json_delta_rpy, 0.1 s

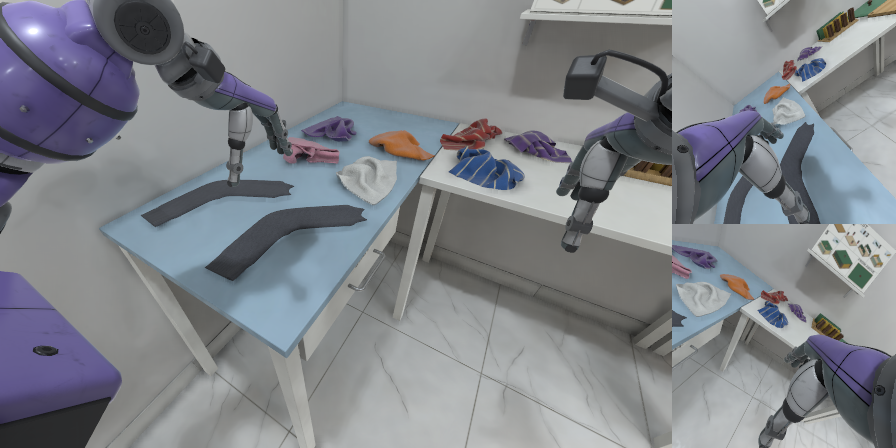R 549 -57 1072, 0 0 -100, 100 0 0, 96, tips 15 -12 123, 21 106 124, 4 106 125, -13 107 122. L 456 354 1067, 0 0 -100, -100 0 0, 96, tips 15 12 123, 21 -106 124, 4 -106 125, -13 -107 122. Base. Head 31 40. Camera 172 43 1280, 65 40 -64, 52 -85 0

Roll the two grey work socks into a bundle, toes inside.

{"base": {"forward": 1.1, "left": -1.5, "turn_left": 0.3}}
